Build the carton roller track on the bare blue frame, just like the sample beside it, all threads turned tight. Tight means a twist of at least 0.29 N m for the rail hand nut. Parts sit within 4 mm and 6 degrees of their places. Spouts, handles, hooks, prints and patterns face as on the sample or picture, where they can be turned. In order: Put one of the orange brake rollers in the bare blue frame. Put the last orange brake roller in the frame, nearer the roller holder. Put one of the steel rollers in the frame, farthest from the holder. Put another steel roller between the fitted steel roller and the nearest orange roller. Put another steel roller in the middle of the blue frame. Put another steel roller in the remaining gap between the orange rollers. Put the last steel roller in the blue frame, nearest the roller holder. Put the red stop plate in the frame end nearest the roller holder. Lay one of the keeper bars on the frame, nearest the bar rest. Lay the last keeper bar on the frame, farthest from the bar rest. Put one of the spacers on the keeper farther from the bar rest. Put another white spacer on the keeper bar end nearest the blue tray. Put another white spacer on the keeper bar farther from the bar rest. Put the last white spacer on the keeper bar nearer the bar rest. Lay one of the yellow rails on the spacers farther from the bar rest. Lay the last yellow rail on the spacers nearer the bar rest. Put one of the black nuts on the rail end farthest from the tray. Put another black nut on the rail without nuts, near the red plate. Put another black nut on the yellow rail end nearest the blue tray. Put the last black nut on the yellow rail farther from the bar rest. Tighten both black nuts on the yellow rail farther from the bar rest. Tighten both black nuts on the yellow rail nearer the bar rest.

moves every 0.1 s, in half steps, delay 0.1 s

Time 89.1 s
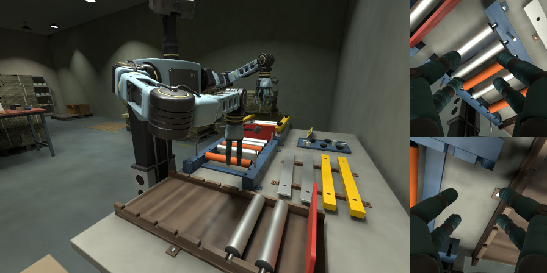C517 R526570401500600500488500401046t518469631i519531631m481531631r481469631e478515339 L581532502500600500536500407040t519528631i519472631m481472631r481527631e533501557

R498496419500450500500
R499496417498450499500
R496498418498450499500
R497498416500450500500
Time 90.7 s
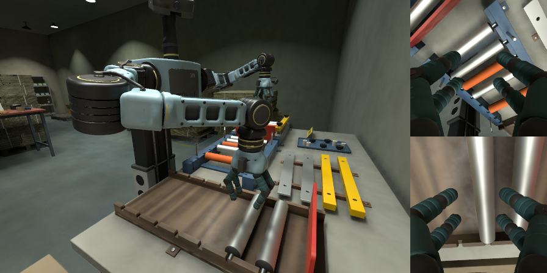C517 R526576347500600500584500445046t518469631i519531631m481531631r481469631e453510327 L581531502500600500536500407040t519528631i519472631m481472631r481527631e533501557

hold
hold
hold
hold
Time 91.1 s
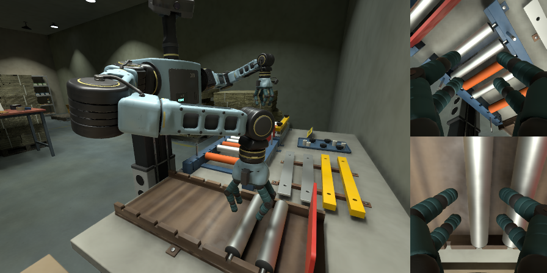C517 R526579346500600500586501449046t518469631i519531631m481531631r481469631e453511328 L581532502500600500536500407040t519528631i519472631m481472631r481527631e533501557

hold
R499514502
R499528502498500499500
R499540502
R499544502
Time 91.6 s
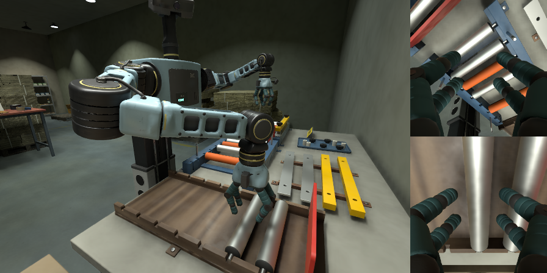C517 R526582346500600500586500449046t518469631i519531631m481531631r481469631e453512328 L581532502500600500536500407040t519528631i519472631m481472631r481527631e533501557

R497540501
R498534499t500506500i500494500m500495501r500506500
R497522501t500503500i500495499m500496500r500505499
R497512501t500513497i500479494m500480495r500521494
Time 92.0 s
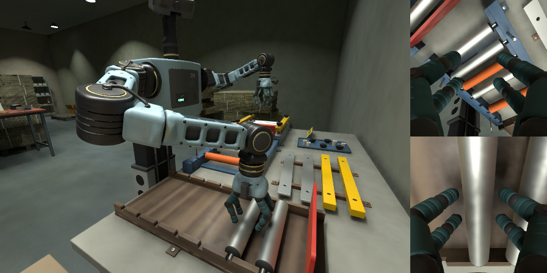C517 R527589346500600500586500449041t518471631i519529631m481529631r481471631e454514329 L581532502500600500536500407040t519528631i519472631m481472631r481527631e533501557

Rt500505500i500495500m500495500r500506500
Rt500504501i500502501m500501501r500498501
Rt500510498i500485496m500485496r500516496
Rt500521491i500466484m500466484r500534484
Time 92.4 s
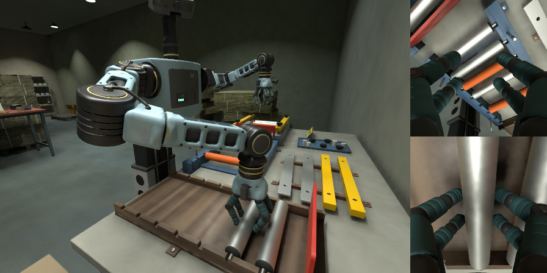C517 R526589346500600500586500449033t518476631i519525631m481525631r481475631e454515329 L581532502500600500536500407040t519528631i519472631m481472631r481527631e533501557

Rt500529485i500455472m500455472r500544473
R498500499t500527487i500457475m500457475r500541475
Rr500541475
R498496499t500527487i500457474m500457474r500542474
R498482499
R498462499
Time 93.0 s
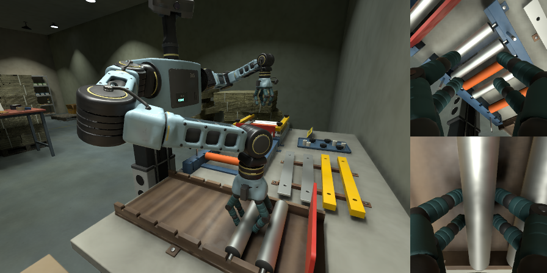C517 R526590346500600500586500449029t518478630i519523630m481523630r481478630e454515329 L581532502500600500536500407040t519528631i519472631m481472631r481527631e533501557

R499426502
R498398508501502498500
R498378522500508500500
R499372544500518500500e508458495
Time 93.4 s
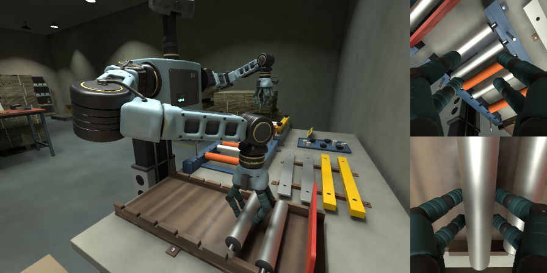C517 R527578346500600500585500448029t518478630i519523630m481523630r481478630e453510327 L581532502500600500536500407040t519528631i519472631m481472631r481527631e533501557

R503386572500530500500e528460501
R503406594500538500500
R506432609500544500500
R504452615502548501500
